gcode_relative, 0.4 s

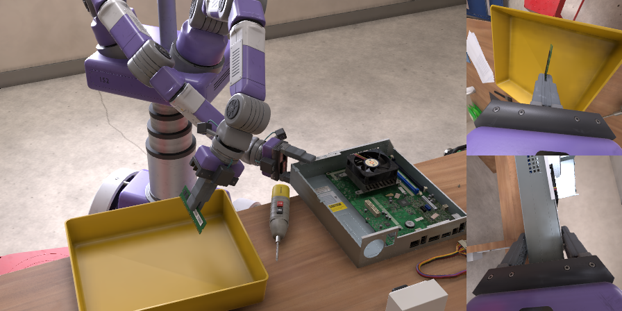R 262 529 31, 21 98 0, 0 0 100, 67. L 594 380 134, 36 -37 -86, -60 61 -51, 2. Camera 1532 856 990, -76 -31 -57, -38 92 0

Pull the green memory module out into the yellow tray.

T1 G91 G1 X0.0 Y0.0 Z0.0 A0.0 B0.0 C0.0 S56.7
T2 G91 G1 X38.1 Y-34.3 Z-27.0 A-2.2 B-1.8 C0.2 S0.0
